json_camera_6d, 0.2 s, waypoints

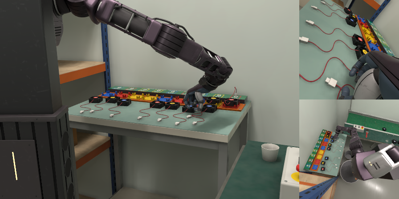R 162 42 1225, -10 97 20, -61 -22 76, 13, tips 14 21 91, 14 57 91, 5 36 62, -8 34 55, -18 33 50. Base. Camera 379, -3 -97 -25
{"arm": {"position": [0.162, 0.042, 1.225], "rotation": [-0.790, 0.046, -0.612, -0.605, -0.224, 0.764], "gripper": 0.013, "thumb": [0.014, 0.021, 0.091], "index": [0.014, 0.057, 0.091], "middle": [0.005, 0.036, 0.062], "ring": [-0.008, 0.034, 0.055], "little": [-0.018, 0.033, 0.050]}, "base": [0.000, 0.000, 0.000]}

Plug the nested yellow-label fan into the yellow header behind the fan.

{"arm": {"position": [0.155, 0.055, 1.220], "rotation": [-0.790, 0.046, -0.612, -0.605, -0.224, 0.764], "gripper": 0.013, "thumb": [0.014, 0.021, 0.091], "index": [0.014, 0.057, 0.091], "middle": [0.005, 0.036, 0.063], "ring": [-0.008, 0.034, 0.055], "little": [-0.018, 0.032, 0.049]}, "base": [0.000, 0.000, 0.000]}
